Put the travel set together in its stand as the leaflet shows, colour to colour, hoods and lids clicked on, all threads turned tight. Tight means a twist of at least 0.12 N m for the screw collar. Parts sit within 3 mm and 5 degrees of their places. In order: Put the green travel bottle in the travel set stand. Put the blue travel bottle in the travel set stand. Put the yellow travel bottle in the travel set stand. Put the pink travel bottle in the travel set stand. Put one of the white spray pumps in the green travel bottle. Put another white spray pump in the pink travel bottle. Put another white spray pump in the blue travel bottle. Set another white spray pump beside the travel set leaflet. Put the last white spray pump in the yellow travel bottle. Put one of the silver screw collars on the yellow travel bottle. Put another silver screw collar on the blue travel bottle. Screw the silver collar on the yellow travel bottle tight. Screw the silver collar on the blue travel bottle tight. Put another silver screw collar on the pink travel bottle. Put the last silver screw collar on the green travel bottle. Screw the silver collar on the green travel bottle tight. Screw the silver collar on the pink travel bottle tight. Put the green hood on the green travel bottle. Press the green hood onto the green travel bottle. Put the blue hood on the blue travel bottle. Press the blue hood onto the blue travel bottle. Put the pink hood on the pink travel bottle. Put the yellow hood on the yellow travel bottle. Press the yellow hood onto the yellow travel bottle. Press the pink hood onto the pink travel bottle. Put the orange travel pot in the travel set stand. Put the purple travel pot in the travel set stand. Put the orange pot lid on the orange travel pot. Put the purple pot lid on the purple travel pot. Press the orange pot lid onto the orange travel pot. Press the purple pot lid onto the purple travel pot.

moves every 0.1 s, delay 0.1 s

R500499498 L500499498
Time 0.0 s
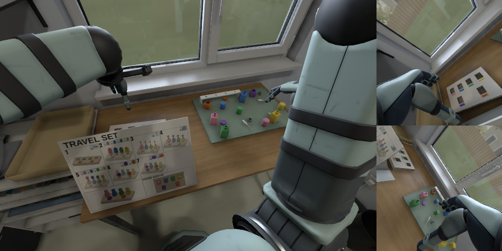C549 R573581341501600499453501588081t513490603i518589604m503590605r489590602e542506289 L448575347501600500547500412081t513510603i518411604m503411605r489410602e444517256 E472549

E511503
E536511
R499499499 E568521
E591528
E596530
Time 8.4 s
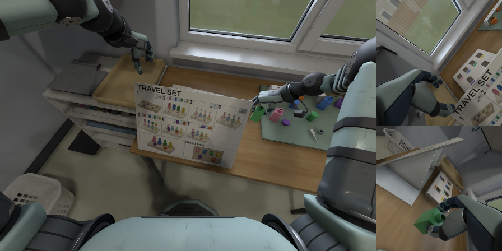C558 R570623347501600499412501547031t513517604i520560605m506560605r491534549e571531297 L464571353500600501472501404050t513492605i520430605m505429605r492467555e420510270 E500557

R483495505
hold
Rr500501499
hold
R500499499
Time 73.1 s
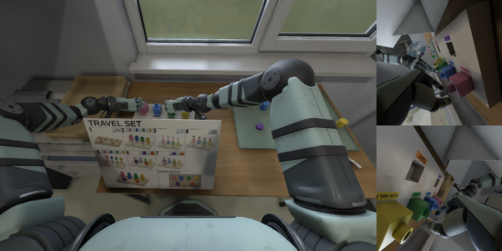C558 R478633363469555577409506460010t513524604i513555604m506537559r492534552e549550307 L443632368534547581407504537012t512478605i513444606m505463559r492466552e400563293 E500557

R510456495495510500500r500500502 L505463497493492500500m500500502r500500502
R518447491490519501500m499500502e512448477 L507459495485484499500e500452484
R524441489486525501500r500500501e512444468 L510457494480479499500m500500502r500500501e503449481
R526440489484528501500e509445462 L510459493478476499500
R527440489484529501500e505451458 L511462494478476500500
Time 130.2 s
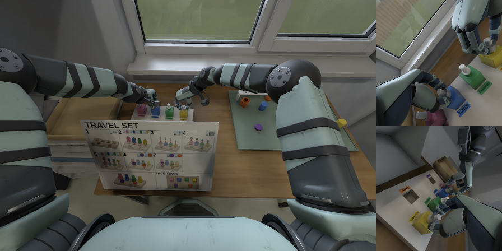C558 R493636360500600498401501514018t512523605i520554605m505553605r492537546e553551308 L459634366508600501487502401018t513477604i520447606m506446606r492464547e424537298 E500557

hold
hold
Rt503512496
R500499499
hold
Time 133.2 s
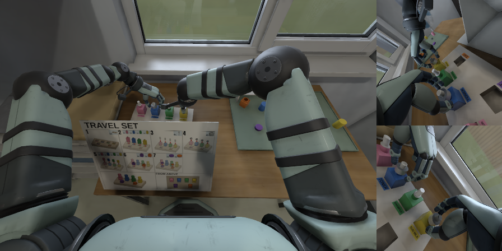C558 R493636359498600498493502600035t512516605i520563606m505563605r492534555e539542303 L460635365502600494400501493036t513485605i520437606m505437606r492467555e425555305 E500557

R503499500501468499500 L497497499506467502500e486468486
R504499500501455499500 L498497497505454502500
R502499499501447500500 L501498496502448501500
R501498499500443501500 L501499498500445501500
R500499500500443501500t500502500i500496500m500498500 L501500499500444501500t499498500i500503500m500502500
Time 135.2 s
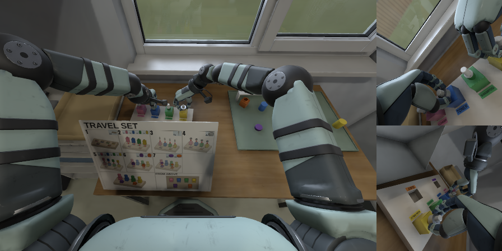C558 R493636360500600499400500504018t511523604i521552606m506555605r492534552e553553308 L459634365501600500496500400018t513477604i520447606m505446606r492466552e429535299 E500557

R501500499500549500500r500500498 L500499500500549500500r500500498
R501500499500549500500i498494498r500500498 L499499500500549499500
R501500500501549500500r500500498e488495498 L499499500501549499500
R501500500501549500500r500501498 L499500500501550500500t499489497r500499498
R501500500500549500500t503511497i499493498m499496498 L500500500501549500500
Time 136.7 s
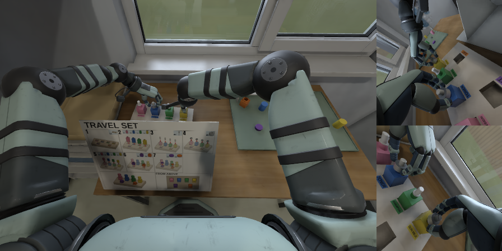C558 R493636360500600499493501600031t512517605i520559605m506560605r492534550e542545305 L459634366501600501400501493031t513483604i520440606m505440606r492467550e424552304 E500557

Ri500502500r500500504 Lr500500504
Lr500500503
hold
Rr500500501
hold
R501499499500490500500 L501499498500490500500
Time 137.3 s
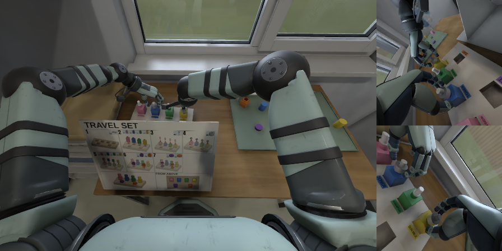C558 R493636360500600499493501600035t513516605i520563605m506563605r492534555e542545305 L459634366501600501400501493036t513485604i520437606m505436605r492467555e424552304 E500557

R501499500500475500500 L501499498500475500500
R502499499500460500500 L502499498500460500500e489476488
R501498499501450501500 L503499497499450500500
R501498498501445501500e529510504 L502499497499445500500
R500499499500443500500t500501500 L501499498500444501500i500502499
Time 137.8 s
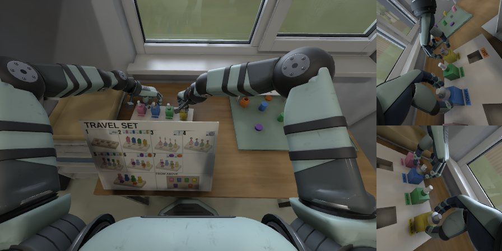C558 R493636360500600499445501584035t513516605i520563605m506563605r492534555e553544305 L459634365501600500417501445036t513485604i520437606m506436605r492467555e420543299 E500557

R500499500500443500500t500504500i500496500m500496500 L501499499500444501500t500496500i500506499m500503500
R500499500500443501500t500505500i500495500m500495500 L501499500500444501500t500495500i500506500m500505500e529492506
R500499499500447501500t500505500i500495500 L501498500501448500500t500495500
R500500497500454500500t500505500i500495500m500495500 L501498500501454500500t500496500i500504500m500505500
R500500497500459499500t500505500i500495500m500495500 L501499500500459500500t500496500i500506500m500505500
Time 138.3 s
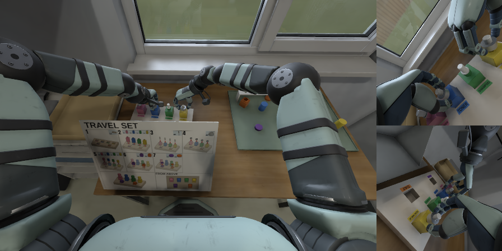C558 R493636360500600499400500499026t513520605i520559605m506558605r492534555e552555308 L459634365501600500500500400027t513481604i520443606m505441605r492467555e430536299 E500557

R500499497500472500500t500505500i500495500m500495500 L501499499500471501500t500496500i500506500m500505500
R500499497500488500500t500499500i499500500m500497500 Lt500496500i500505500m500505500
Rt500505498i499498499m500499499 L499499498500497500500t500499500i500502500m500501500
Rt500509497i499496498m499498498r500500498 Lt500495499i499502499m500502499
R501499498500507500500t501513496i500494498m499497498 L500500499500507500500t501490497i499504498m499503498r500499498
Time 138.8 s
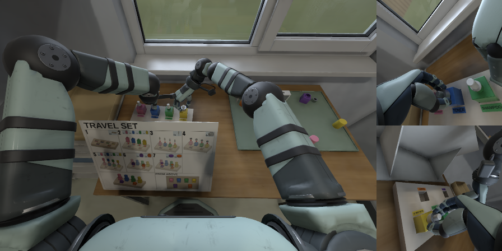C558 R492636360500600499409499459021t513522605i520556605m506554605r492534555e544566309 L459634365501600501540500409019t513478605i520448606m506445606r492467555e441537302 E500557

R501499499500516500500r500500497 L500500499500516500500t501487497i499505498m499505498r500500497
R501498499500529500500t501510498 L499500499500529500500t501489497
R501499498500541500500r500500498e528469496 L499500498500541500500t501489497i499506498m500506498r500500498
R501499498500548500500r500500498 L499500499500547500500t500490497r500500498
R501499498500549500500 L499500499500549500500m500507498r500500498
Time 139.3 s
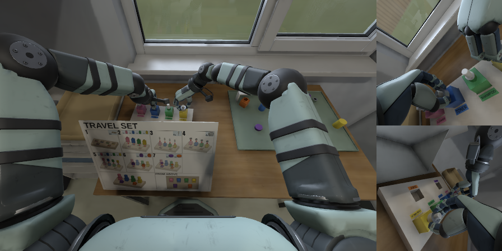C558 R493636360500600499400500497018t512525604i521556605m505554604r492534552e552555308 L459634365501600500503500400017t514476604i520449605m505445605r492467552e431535299 E500557

R501499499500549500500r500500498 L499499500501550499500
R500500500501549500500 L499500500501550499500m500506498r500500498
R500500500501549500500i498493498r500500498 L499500500501550500500
R501499500500549500500e481497500 L499499500500549500500
R501500500500549500500 L499499500500549500500t499489497i499505499r500499499
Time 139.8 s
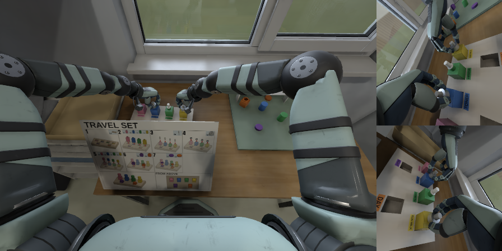C558 R493636360500600499434501575018t512525604i521556605m505554604r492534549e556545306 L459634365500600501425501434017t514476604i520449605m505445605r492466549e420541299 E500557

R501500500500548500500t503509498i499494499r500501499 L499500500500548500500t499490498r500499499
R500499499501534500500t501504499i500497500m500499500 L500500499500534500500t499496499i500502499m500502499
R500499499t499500500i501500500m500501500r500500501 Lt500501500i500500499m500499500r500501501
Rt500499500i500501500r500499501 Li500499500r500501501
Rt500499500m500501500 L501500498500499500500t500501500m500499500
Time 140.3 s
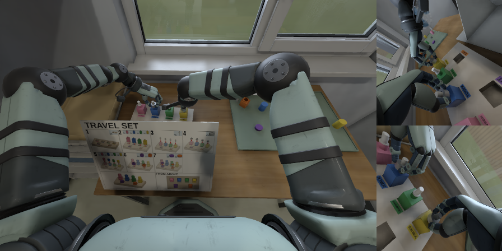C558 R494636360500600499493501600020t511524604i521557605m505555605r492534549e543546305 L459635366501600501400501494019t514478604i520448605m505444605r492466549e424553304 E500557

Ri499501500m500501500 L501500499i500499500m500499500
Rt500498500i500502500m500502500 Lt500502500i500498500m500498500
Rt501493500i500505500m500506500r500500501 Lt500506500i500493500m500495500r500500501
Rt501492500i500506500m500507500r500500503 Lt500507500i500488500m500494500r500500503
Rt501495500i500504500r500500504 Lt499504500i500491500r500500504
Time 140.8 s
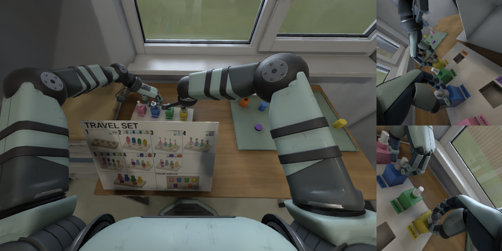C558 R493636360500600499493501600025t511521604i520559605m505557605r492534549e543546305 L458635366501600501400501493024t513480604i520445605m505442605r492466549e424553304 E500557

R501499499i500501500r500500504 Lt499502500i500496500r500500504
Rm501501501r500500503 Lr500500503
Rr500500502 Lr500500502
R501499499500496500500 L501499498500496500500r500500502
R501499499500483500500r500500501 L501499498500483500500
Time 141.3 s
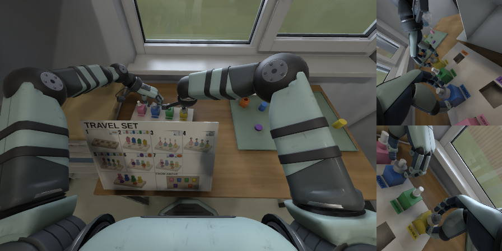C558 R493636360500600499493501600035t512516604i520563605m505563605r492534554e543546305 L458635366501600501400501493035t513485604i520437605m505437605r492467554e424553304 E500557

R501499498500468500500 L501498498500468500500
R502499498500455500500 L502498498500455500500e489475487
R501499498500447501500 L502499498500447500500
R501499499500443501500 L502499498500444500500
R500499500500442501500t500502500i500497500m500497500 L501499499500444501500t500498500i500502500m501502500
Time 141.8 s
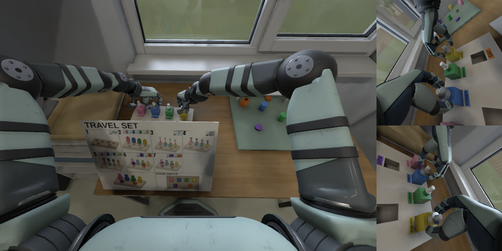C558 R493636360500600499438501578035t512516604i520563605m506563606r492534555e555545306 L459635366501600500423501437035t513485604i520437605m505437605r492467556e420542299 E500557

R500499500500443500500t500505500i500494500m500494500 L501499499500444501500t500495500i500505500m501505500
R500499499501445500500 L501499499500445500500e533495508
R501499498501451500500t500505500i500494500m500494500 L502498499501451500500t500495500i500505500m500505500
R500499498500457500500t500504500i500494500m500494500 L501499500501457500500t500496500i500505500m500505500
R500499498499464500500t500504500i500494500m500494500 L501499500500464500500t500496500i500505500m500505500
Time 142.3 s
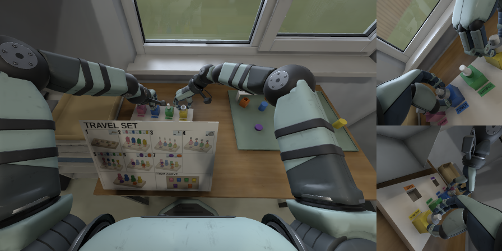C558 R493636360500600500400500492024t512520604i520557606m506557606r492534555e551556309 L459634365501600500508500400026t513480604i520442605m506442605r492467556e432536300 E500557

R500499497499479500500t500499500i500499500m500494500 L501499499500479500500t500496500i500505500m500505500
R501499497t500501499i499497499m500499499 Lt500501500i500505500m500500499
Rt501507499i499496499m500498499 L500499498500499501500t501497499i499501500m499502499
R501499497500504500500t501511497i499495498m499498498r500500498 L501500498500503500500t501492498i499502499m499504498r500499498
R501499498500512500500t500511498 L501500499500511500500t501489498m500505499r500500497
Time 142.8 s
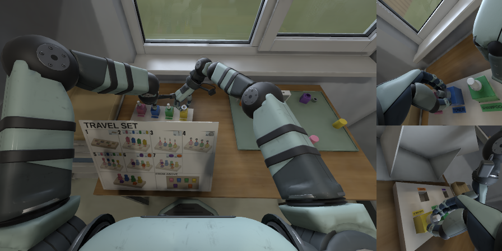C558 R492636360500600499409499460019t513521605i520554606m506552605r492534555e544566309 L460634365501600501540501408020t512479605i520447606m505445605r492467556e441537302 E500557

R501499499500522500500i499494499m500497499r500500497 L499500499500522500500t501491498i499503499m500504499
R501499499500535500500t501508498i499494499m500496499 L499500499500535500500i499504499m500505499r500500498
R501499498500545500500r500500498e528469495 L499500499500544500500m500505498r500500498
R501500498500549500500t503508498r500500498 L499500499500548500500t500492498i499506498r500500498
R501500498500549500500t503510498i499493498m500495498r500500498 L499500499500550500500t500491498m500506498r500500498
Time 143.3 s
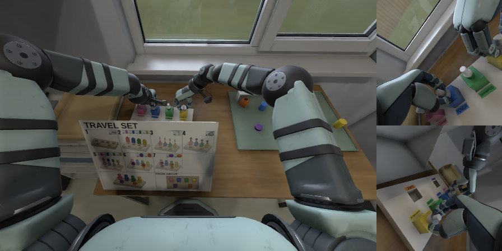C558 R493636360500600499400500506018t511522604i520554606m505552605r492534552e553554308 L459635365501600500495500400019t513477604i520446606m505446605r492466552e429536299 E500557

R501500499500549500500t503511498r500500498 L500500500500550500500t500489497i499506498r500500498
R501500499501549500500t503512497i499492498m500495498r500500498 L499499500501549500500r500500498
R500500499501548500500r500501498e485495499 L499499500501549499500r500500498
R500500500500549500500 L499499500500549499500t499489497r500499498
R501500500500549500500r500501499 L500500500500549500500
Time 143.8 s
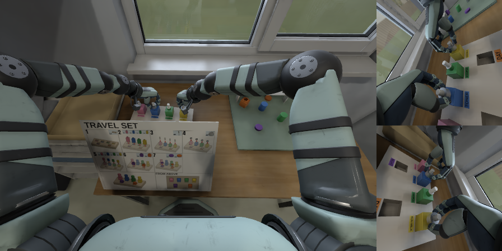C558 R493636360500600499448501585017t512523604i521553606m505552605r492534549e552545306 L459635366501600501415501448018t513477604i520446605m505446605r492466549e421545301 E500557

R501500500500543500500t502508499i499495499m500497499 L500500500501543500500t499493498i500504499m500504498
R500500499500524500500t500502500i500499500m500499500 L500499499500525500500t500498500i500501500m500501500r500501501
Rt500499500i500501500m500501500r500499501 L501499498500507500500t500501500i500499500m500499500
hold
Rt501499500i500501500m500501500 Lt500501500i500499500m500499500
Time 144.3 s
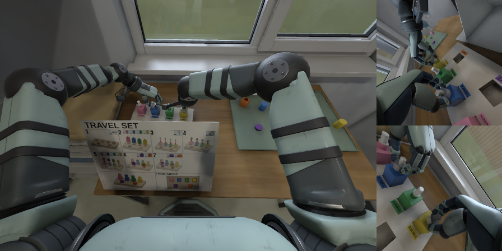C558 R493636360500600499493501600019t511522605i521554606m505552606r492535548e543546305 L459635366501600501400501494020t513478605i520446605m505445606r492466549e424553304 E500557

Ri500501500m500501500 Li500499500m500499500
Rt501496500i500504500m500504500 Lt500504500i500496500m500496500
R501499499t501493500i499508499m500509500r500500502 Lt500507500i500492500m500492500r500500503
Ri499508499m500509500r500500504 Lt500505500r500500504
Rt500497500i499505499r500500505 Li500496500r500500504
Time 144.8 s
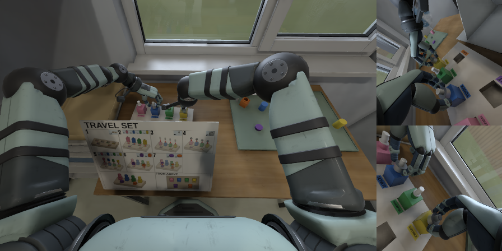C558 R493636360500600499493501600028t512518605i521559606m505557605r492534549e543546305 L459635366501600501400501493028t513482605i520441605m505441606r492467549e424553304 E500557

Rr500500504 Lr500500504
R501499499500490500500t500501500r500500503 L501499498500490500500
R501499499500475500500 L501500498500475500500
R502499499500460500500 L501499498499460501500e488477488
R501499498500450500500i500499500 L502498497499450501500
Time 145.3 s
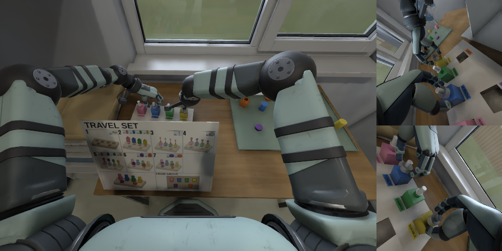C558 R493636360500600499477501597036t512515605i520564605m505563605r492534555e547545305 L459635366501600501403501477035t513485605i520437605m505436606r492467555e423549302 E500557

R501499498500445501500 L502498497500446500500
R500499499500443501500t500501500i500500501m500499500 L502500498500444500500t500499500i500501500m500501500
R500500500501443501500t500504500i500497500m500496500 L501500499500444501500t500496500i500504500m500505500
R500499500501443500500t500505500i500495500m500494500 L501499500500444501500t500495500i500505500m500506500
R501499499500447500500t500505500i500494500m500494500 L501498500501448500500t500495500i500505500m500506500
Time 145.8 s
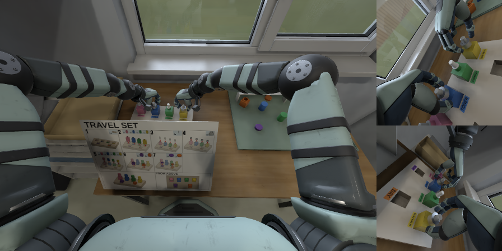C558 R493636360500600499404500528032t512517605i520562605m505561606r492534555e555551308 L459635365501600500472500404031t513483605i520439605m505439606r492467555e426536299 E500557

R500499498500454500500t500505500i500495500m500494500 L502498499501454500500t500495500i500505500m500506500
R500500497500460500500t500505500i500495500m500494500 L501499499500459501500t500496500i500505500m500506500
R500499497500472500500t500505500i500494500m500494500 L501499499500471501500t499496500i500505500m500506500
Rt500499500i500499500m500494500 Lt500499500i500501500m500502499
Rt500504499i500498499m500498499 L500499498500497500500t501494498i499502499m500503498
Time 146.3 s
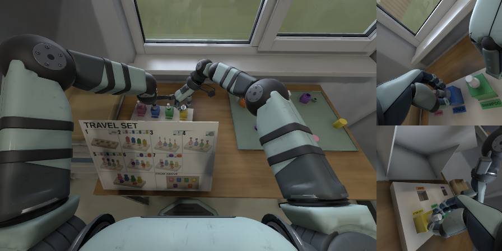C558 R492636360499600500408499462020t513522605i520556606m505553606r492534555e544565309 L460634365501600501538500407021t512478605i520445606m505445606r492467555e440537302 E500557

Rt500509497i499496498m500498498r500500498 L500500498t502489497i499503498m500505497r500500498
R501499498500507500500t500512497m500498498 L500500499500506500500t502487496i499505498m500506497
R501500498500516500500i499496499m500497498r500500497 L500500500500516500500t502489497r500500497
R501499498500529500500t500509498i499495499m500495498 L499499499500529500500
R501499498500541500500r500500498e527470497 L499499498500541500500r500500498e461499492
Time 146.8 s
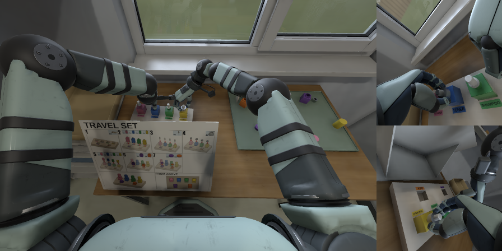C558 R492636360500600499405499470019t512523604i520555605m505553605r492534553e546562309 L459635365501600500531500405018t513477604i520446605m505446605r492467553e439537301 E500557

R501499498500547500500t502509498r500500498 L499500499500547500500t499490497r500500498
R501499498500548500500t503510498i500495499r500500498 L499500500500549499500
R501500499500549500500t503511497i500494499m499494498r500500498 L499500500501549499500r500500498
R501500500500549500500t503512497r500500498 L499500500501550499500
R501500499500549500500t502511497r500501498 L499499500501550500500
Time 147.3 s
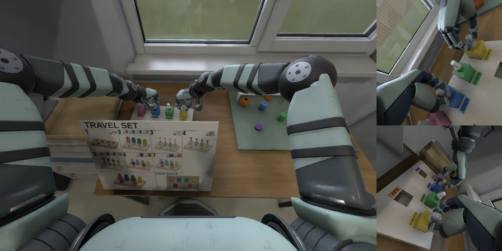C558 R493636360500600498417501555018t512523604i521555606m505553605r492534550e557547306 L459635365501600500445501416018t514477604i520446605m505446605r492467550e420540298 E500557

R501500499501549500500e481498500 L499499500501549500500r500499498
R501500499501549500500t502512497i498494498m500494498r500501499 L500499500501549500500
R500500499500548500500t502511497r500501499 L500499500500548500500t499491498m500505499
R500499500500534500500t501505499i499497499m500498499 L500499499500534500500t500496499i500502499m500502499r500500501
Rt500499500i501500500m500501500r500499501 Lt500501500i500499500m500500499r500501501
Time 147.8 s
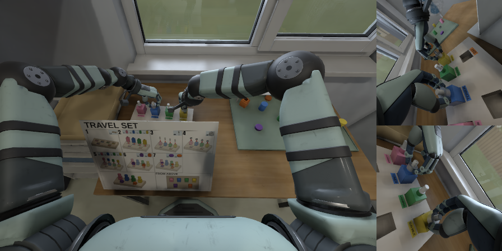C558 R493636360500600499480501598018t512523604i520555605m505553605r492535548e547546306 L458635366501600501402501481018t514477604i520446605m505446605r492466548e422550303 E500557

Ri501501500r500499501 Lm500499500
Rm500501500 Li500499500m500499500
Rt500499500i500501500m500501500 Lt500501500i500499500m500499500
Rt500498500i500502500m500502500 Lt500502500i500498500m500498500
Rt500494500i500506500m500506500r500500501 Lt499506500i500495500m500493500r500500501
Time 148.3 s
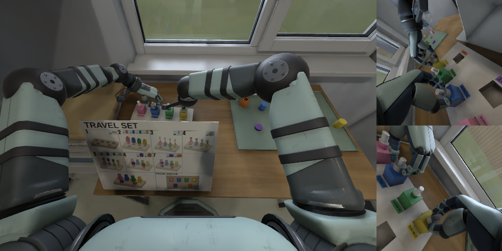C558 R493636360500600499493501600022t512522604i521557606m505555606r492534549e543547306 L458635366501600501400501493022t514479604i520444605m505444605r492466549e423553304 E500557

Rt501493500i499507500m500508500r500499504 Li500494500r500500504
Rt501496500i499505500r500499505 Lm500495500
Rr500500505 Lr500500504
R501500499500495500500 L501499498500495500500r500500503
R501500499500481500500 L501499498500481500500
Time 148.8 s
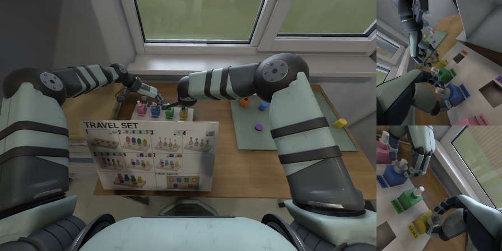C558 R493636360500600499493501600035t513516604i520563606m505563606r492533553e543547305 L458635366501600501400501493034t513484604i520438605m505437605r492467553e424553304 E500557

R501499498500466500500r500500501 L502499498500466500500r500500502
R502499498500454501500 L503499498500454500500
R501499499500447501500 L503499497499447500500e493477488
R501499500501444501500 L502499498499444501500
R500499500501443500500t500503500i500497500m500497500 L500499499500444501500t499498500i500502500m500502500
